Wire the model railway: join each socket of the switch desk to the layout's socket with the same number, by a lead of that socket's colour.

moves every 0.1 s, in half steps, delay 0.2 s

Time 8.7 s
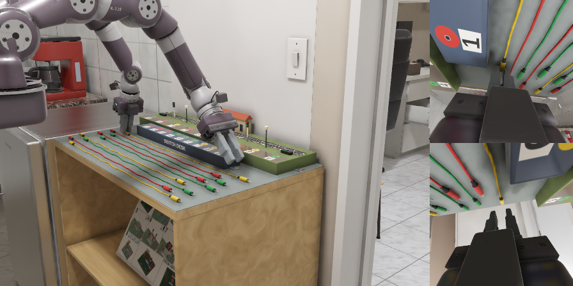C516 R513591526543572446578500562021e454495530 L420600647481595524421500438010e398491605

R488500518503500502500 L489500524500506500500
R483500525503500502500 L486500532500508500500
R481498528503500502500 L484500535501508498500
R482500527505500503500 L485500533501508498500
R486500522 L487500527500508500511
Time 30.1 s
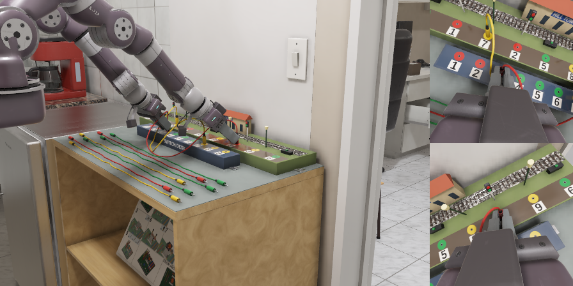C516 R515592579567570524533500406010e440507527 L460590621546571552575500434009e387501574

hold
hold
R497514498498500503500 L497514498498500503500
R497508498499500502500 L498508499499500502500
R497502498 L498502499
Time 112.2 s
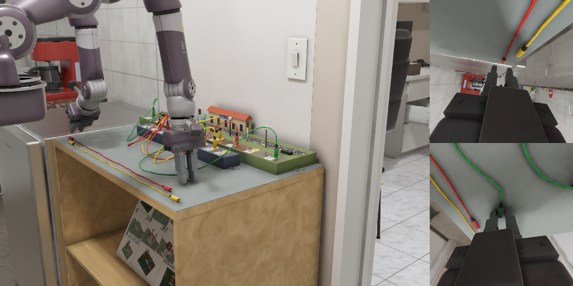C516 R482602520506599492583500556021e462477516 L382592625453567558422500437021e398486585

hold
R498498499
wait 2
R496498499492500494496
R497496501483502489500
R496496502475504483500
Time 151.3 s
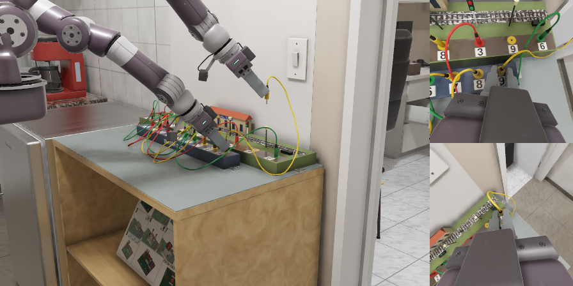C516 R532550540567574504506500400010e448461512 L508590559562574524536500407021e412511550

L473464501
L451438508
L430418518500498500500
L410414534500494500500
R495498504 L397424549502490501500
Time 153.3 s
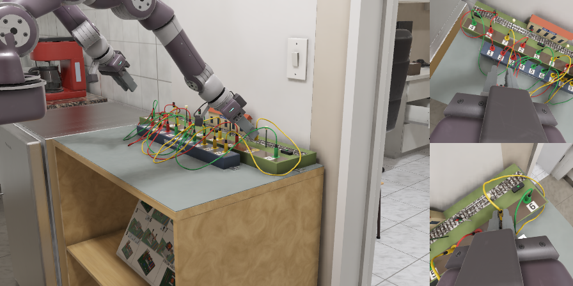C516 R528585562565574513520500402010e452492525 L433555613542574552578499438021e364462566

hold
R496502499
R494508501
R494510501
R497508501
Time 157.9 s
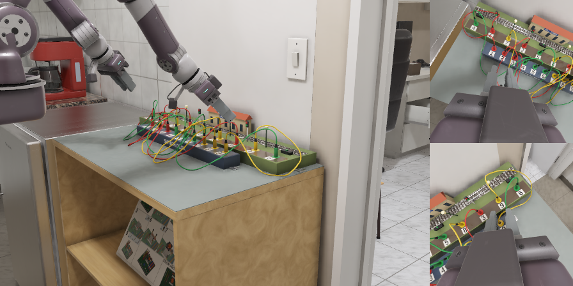C516 R506566553566574514522499402021e435469516 L433555613542574552579500438021e365462566

R421462424500504500500
R442478435502506501500
R468490455501506503500
R487496477499504502500
hold
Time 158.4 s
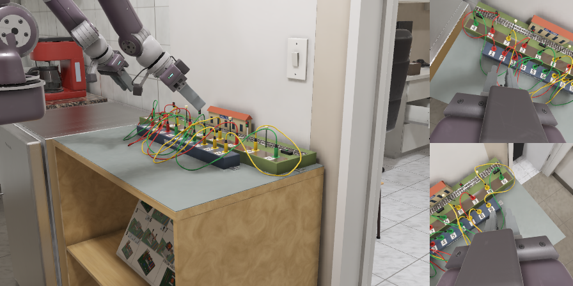C516 R489558537566574513519500402021e421459503 L432555613542574552579500438021e365462566

hold
hold
hold
hold
hold
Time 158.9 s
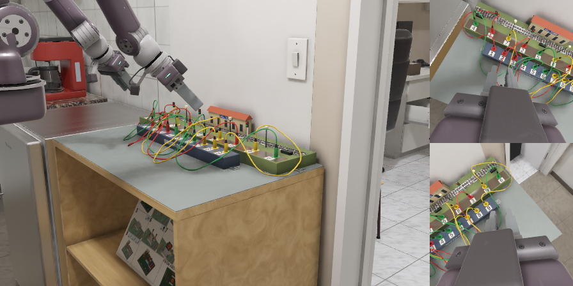C516 R489558536566574512518500402021e420458503 L433555613542574552579500438021e365462566

hold
hold
hold
hold
hold
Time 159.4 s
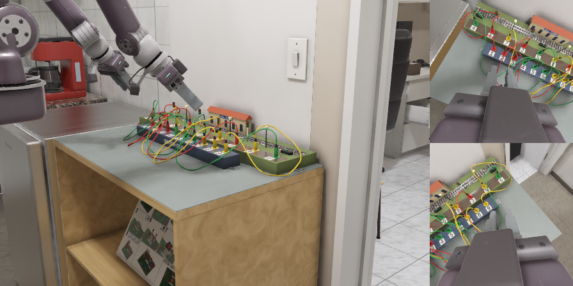C516 R489558536566574512518500402021e420458503 L433555613542574552579500438021e365462566

hold
hold
hold
hold
hold
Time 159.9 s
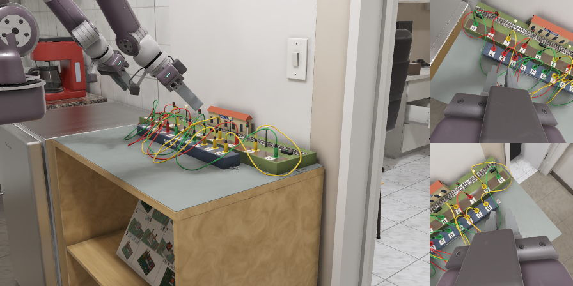C516 R489558536566574512518500402021e420458503 L433555613542574552579500438021e365462566

done
